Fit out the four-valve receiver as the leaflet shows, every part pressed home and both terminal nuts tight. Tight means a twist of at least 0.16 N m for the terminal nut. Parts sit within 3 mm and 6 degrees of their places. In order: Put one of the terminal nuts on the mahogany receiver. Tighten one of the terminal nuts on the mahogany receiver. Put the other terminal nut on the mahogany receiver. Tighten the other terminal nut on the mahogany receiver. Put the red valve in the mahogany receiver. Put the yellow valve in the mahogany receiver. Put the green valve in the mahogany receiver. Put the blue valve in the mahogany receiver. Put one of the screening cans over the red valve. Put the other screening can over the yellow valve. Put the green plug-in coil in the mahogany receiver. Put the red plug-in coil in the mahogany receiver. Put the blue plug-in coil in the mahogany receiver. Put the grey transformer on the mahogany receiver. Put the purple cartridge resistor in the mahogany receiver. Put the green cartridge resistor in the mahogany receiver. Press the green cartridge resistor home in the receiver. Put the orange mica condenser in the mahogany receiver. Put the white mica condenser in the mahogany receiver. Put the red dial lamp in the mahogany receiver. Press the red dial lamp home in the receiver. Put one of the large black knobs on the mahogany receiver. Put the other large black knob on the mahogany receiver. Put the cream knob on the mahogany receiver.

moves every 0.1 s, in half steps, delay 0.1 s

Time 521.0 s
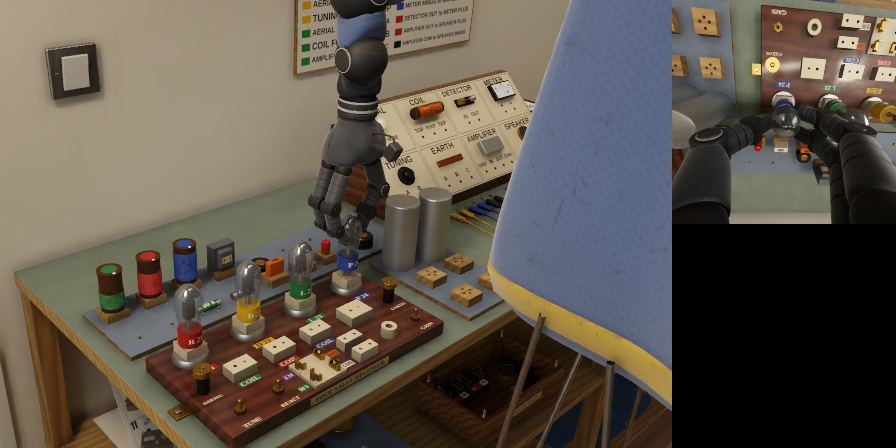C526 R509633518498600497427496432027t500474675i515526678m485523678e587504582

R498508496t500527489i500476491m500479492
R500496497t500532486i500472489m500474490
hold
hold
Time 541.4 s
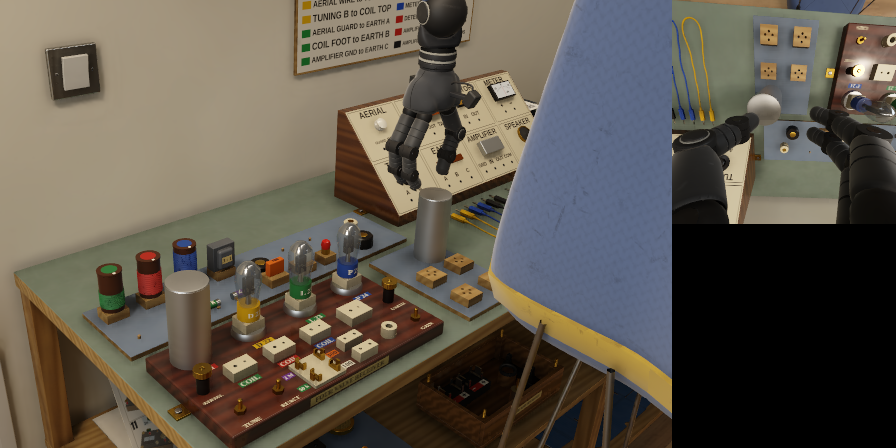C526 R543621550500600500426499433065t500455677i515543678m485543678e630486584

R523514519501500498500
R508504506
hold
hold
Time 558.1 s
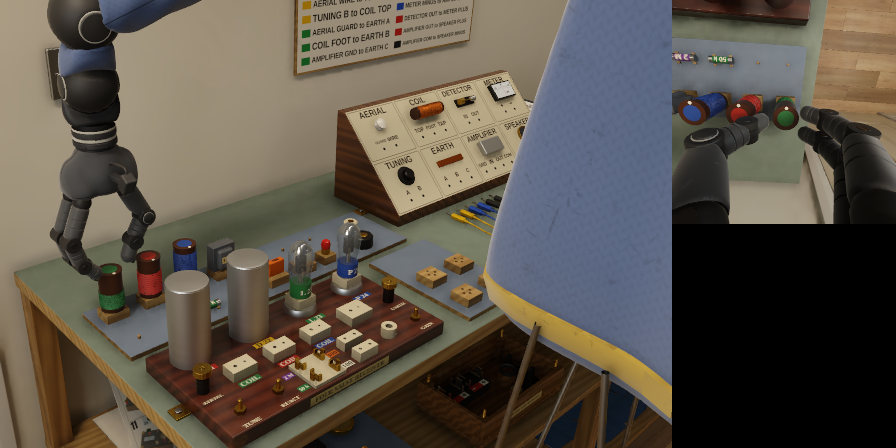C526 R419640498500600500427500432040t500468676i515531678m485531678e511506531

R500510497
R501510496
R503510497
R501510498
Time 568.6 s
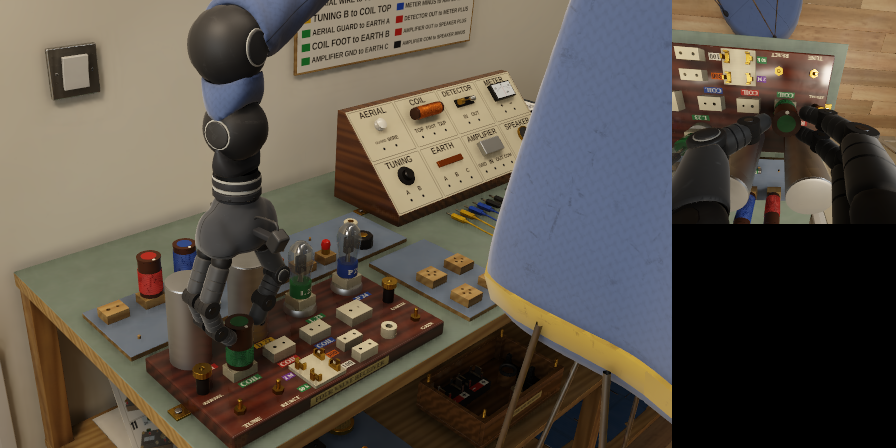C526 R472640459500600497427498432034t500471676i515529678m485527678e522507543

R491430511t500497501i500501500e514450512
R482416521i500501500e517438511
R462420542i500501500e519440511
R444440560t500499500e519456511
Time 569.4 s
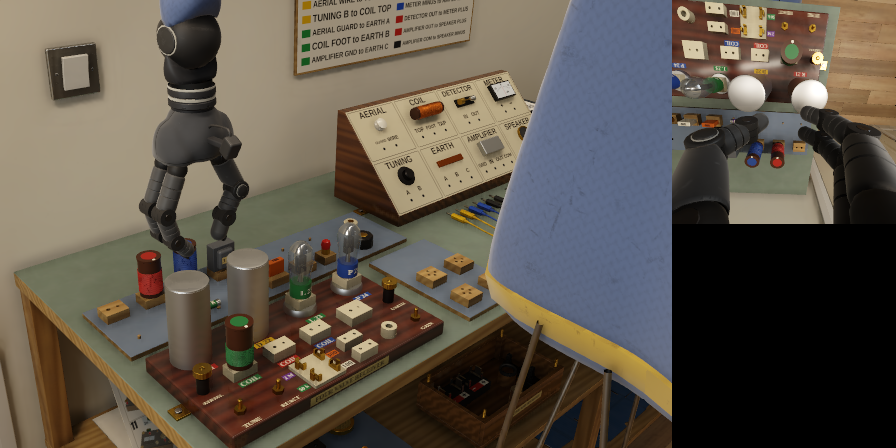C526 R454619481501600497427499432040t500468676i515531678m485531678e528489548

R427528580
R430532580503502503500
R435534574e482528487
R442536563503500503500e477524481
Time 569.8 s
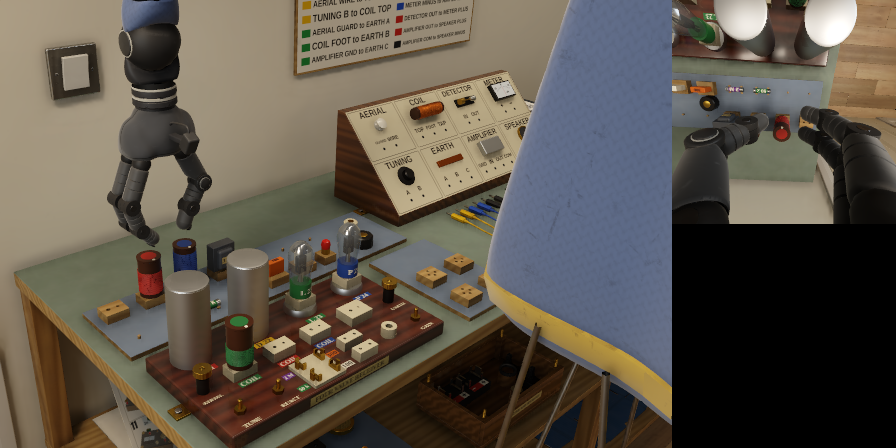C526 R439626500501600499426500432040t500468676i515531678m485531678e526494546

R458534543
R475530526
R489516509
R498506499
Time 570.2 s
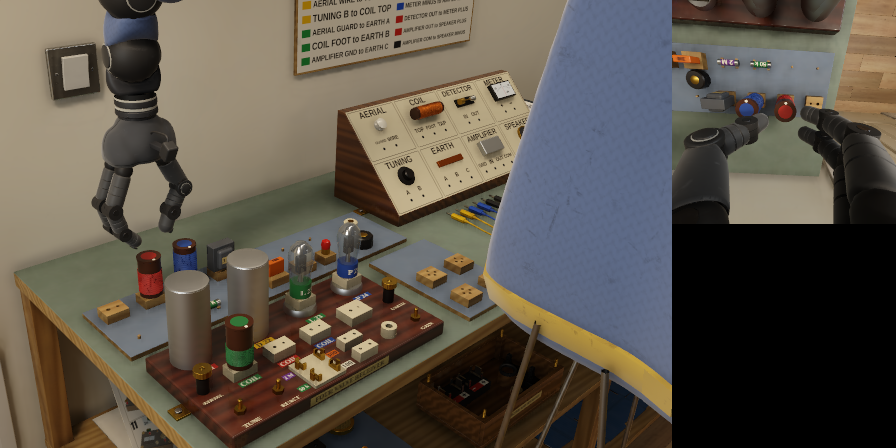C526 R431633509501600499426500432040t500468676i515531678m485531678e522498543

hold
hold
hold
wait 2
R501520496
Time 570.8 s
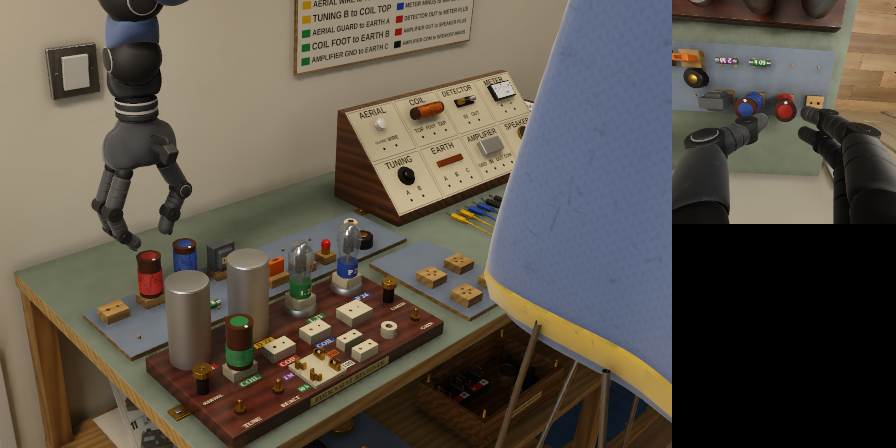C526 R431633509500600500427500432040t500468676i515531678m485531678e522499543

R501544496
R500552497
R500542497
R501524496
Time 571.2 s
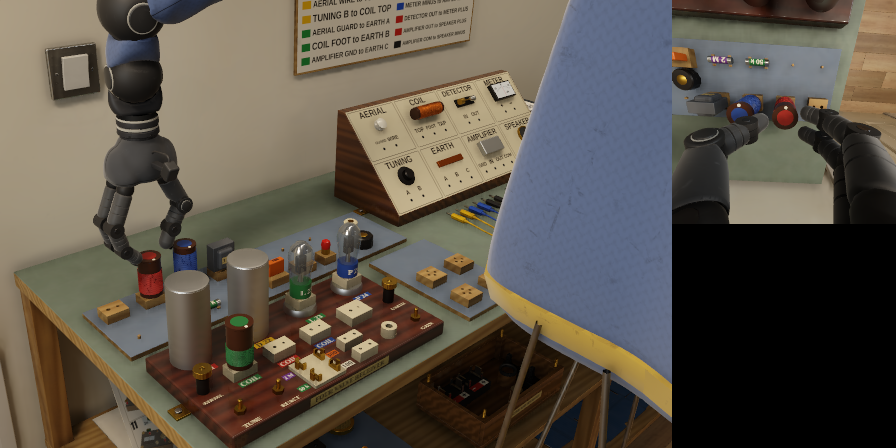C526 R431641509500600500427500432040t500468676i515531678m485531678e521504543

R500504497502500501500
hold
hold
Rt500504500i500496500m500496500
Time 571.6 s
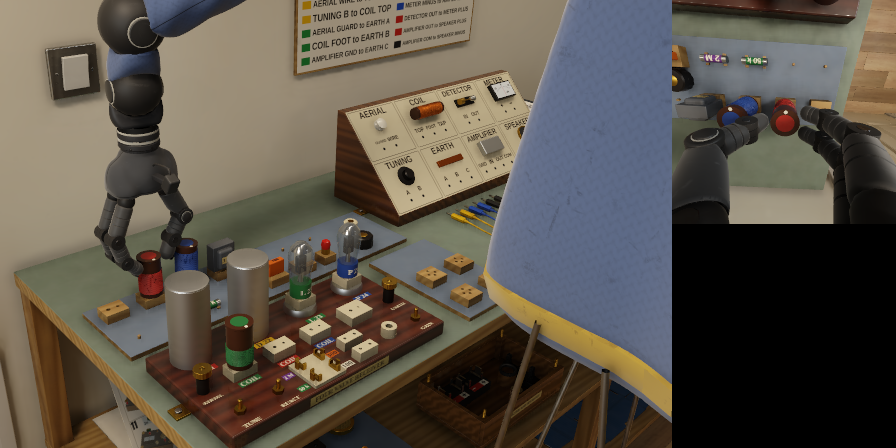C526 R431644509500600500427500432040t500468676i515531678m485531678e521507542

Ri500495500m500495500
Rt500504500m500495500
Rt500504500i500495500m500495500
Rt500499500i500501500m500495500
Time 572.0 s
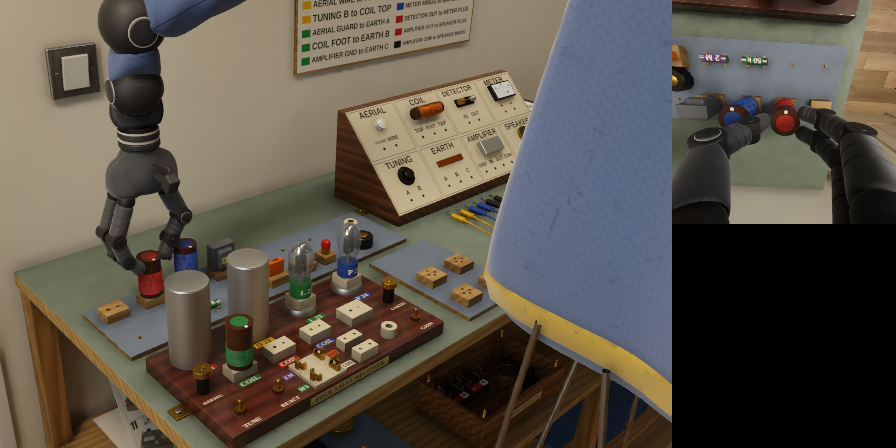C526 R431644509500600500427500432032t500471676i515527678m485526678e521507542

Rt500499500i500501500m500495500
Rt500503499i500498499m500499499
Rt500508498i500494499m500498499
Ri500495499
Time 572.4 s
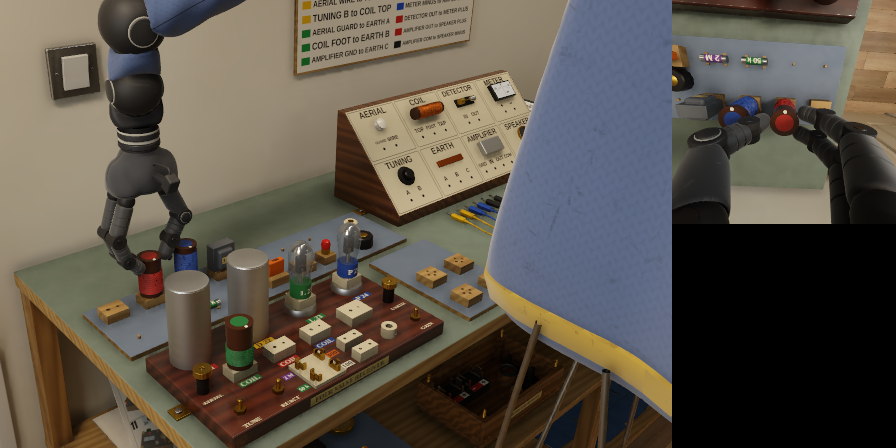C526 R431644509500600500427500432031t500471677i515527678m485523678e521507542

R501494498i500495499m500496499
R501490498t500507498i500494498m500495498e497492497
R501484498t500508498i500493498m500494498
R500480497
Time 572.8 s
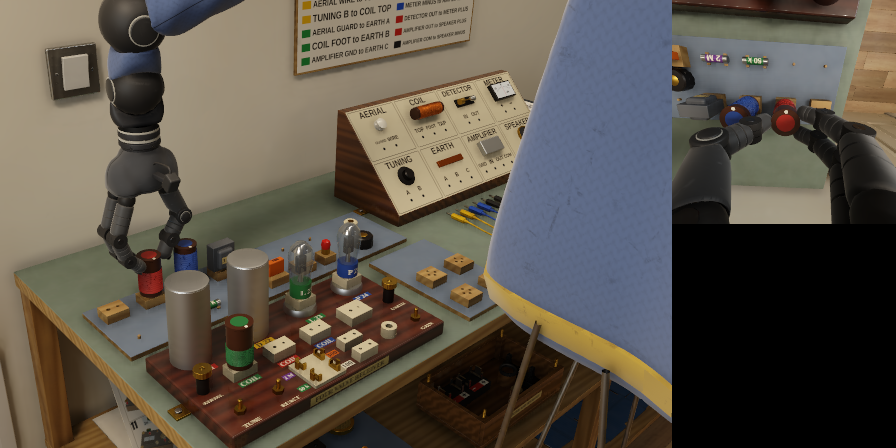C526 R431643509500600500427500432029t500473676i515526678m485523678e521506542

R501480496m500495499
R501480496i500493498
R500480497t500509497i500492498m500494498
R500482497t500511497i500491498m500493498
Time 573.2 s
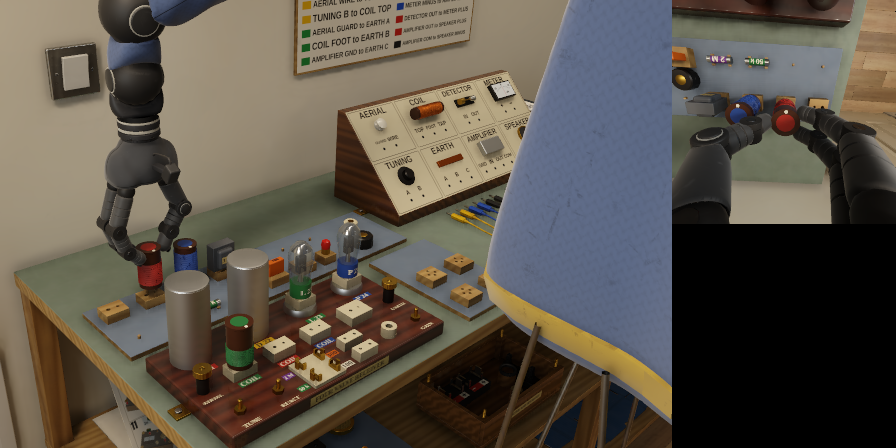C526 R431639509500600500427500432028t500473676i515526678m485523678e521503543

Rt500511496m500492497
Ri500490497
Rm500492498
Rt500507498i500493498m500495499
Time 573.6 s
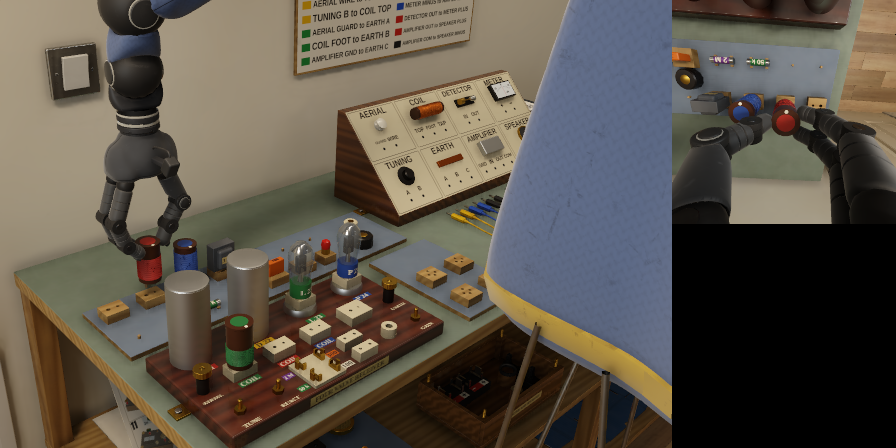C526 R431638509500600500427500432027t500474676i515526678m485523677e522502543

R503494497t500510497i500491497m500493498
R511476491t500518493i500484495m500486495
R523456482t500526489i500478492m500480493
R540436471t500526489
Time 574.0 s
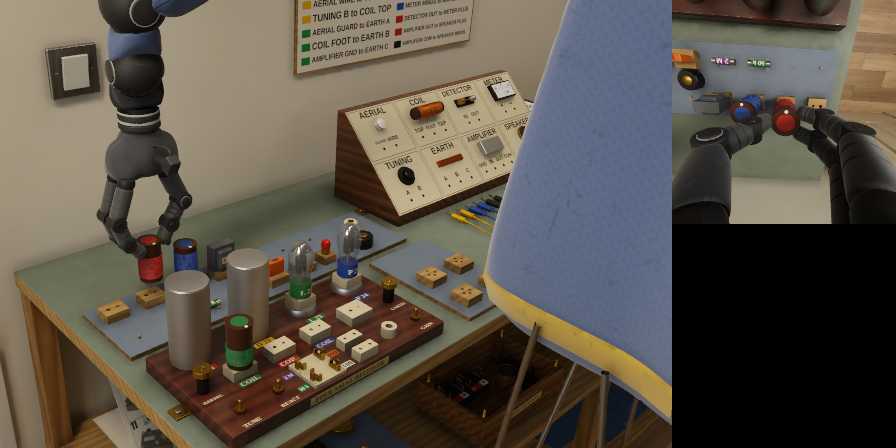C526 R432636508500600500427500432027t500474676i515525678m485523678e522500544

R555422460t500528488i500477491m500479492e527448520
R565412453e532440521
R572410448t500531486i500474490m500477491e534444521
R577414442498500496500t500534483i500471488m500474489e534448518
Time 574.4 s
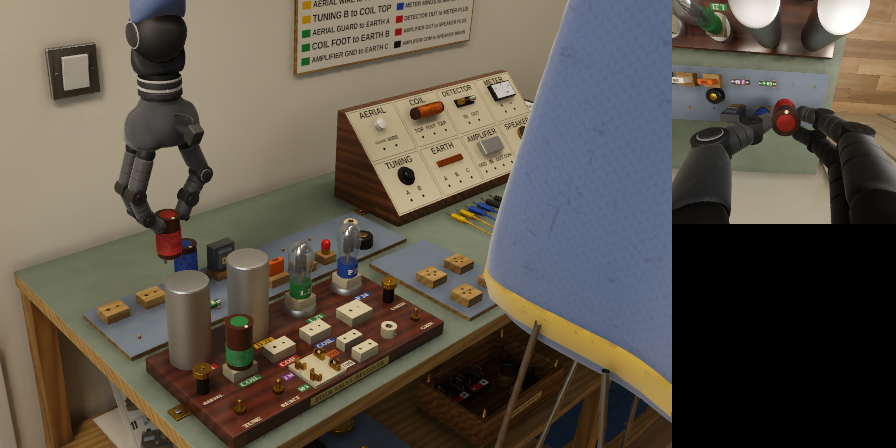C526 R443620501499600500427500432026t500475676i515525678m485522677e529489549

R580422439t500536482i500469487m500473488e534454518
R588442436497502497500e533470520
R595464431e527482518
R599488429e518500515
